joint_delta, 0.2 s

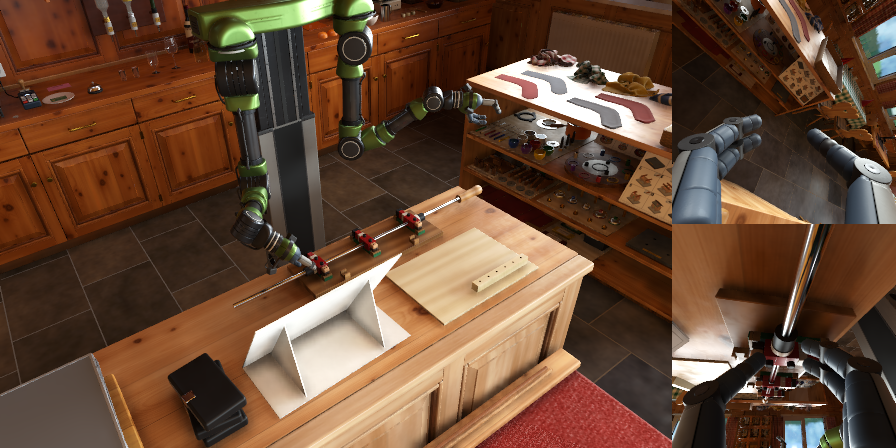R joints 30 -2 110 52 -90 158, 444 -255 948, -9 57 -81, -97 -24 -6, 39, tips 0 -29 146, 12 27 147, -12 27 147. L joints 51 -10 136 1 -38 149, 355 624 1142, 23 78 -58, 72 27 64, 49, tips 0 34 145, 12 -32 146, -12 -32 146. Torso joints 690. Base. Camera 1543 -829 1967, -69 43 -58, 57 82 -6

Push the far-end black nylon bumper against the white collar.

R504499483501508484501t500500500i500499500m500500500 L500500500500500500501t500500500i500500500m500500500 B500500500
